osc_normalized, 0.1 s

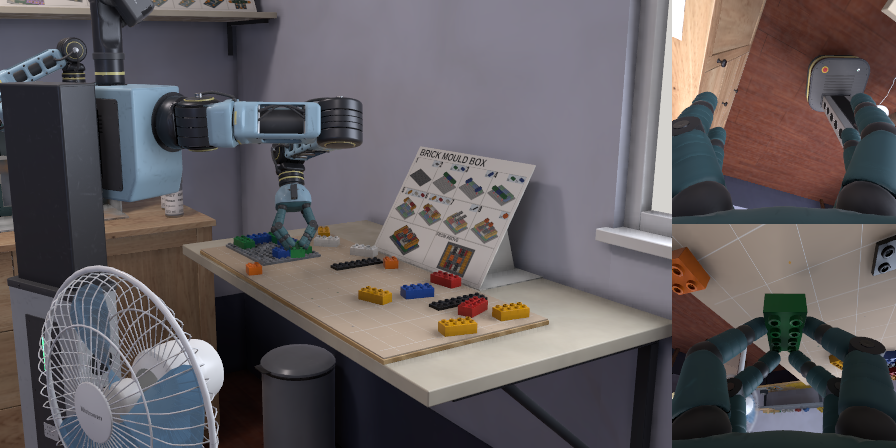R 306 -291 89, -33 -32 -89, 67 -74 2, 25, tips 19 -20 130, 19 21 131, -19 12 131, -19 -11 132. L 286 420 299, 0 0 -100, 0 -100 0, 112, tips 19 66 131, 19 -66 131, -19 -66 131, -19 66 131. Base. Camera -1062 -1314 510, 81 54 -22, 55 -83 -1

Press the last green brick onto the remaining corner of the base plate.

[0.069, 0.151, -0.002, 0.001, 0.001, 0.111, 0.82, 0.000, 0.000, 0.000, 0.000, 0.000, 0.000, 0.000, 0.000, 0.000, 0.000, 0.000, 0.000, 0.000, 0.000, 0.000, 0.000, 0.000, 0.000, -1.00, 0.000, 0.000, 0.000, 0.000, 0.000, 0.000, 0.000, 0.000, 0.000, 0.000, 0.000, 0.000, 0.000, 0.000, 0.000]
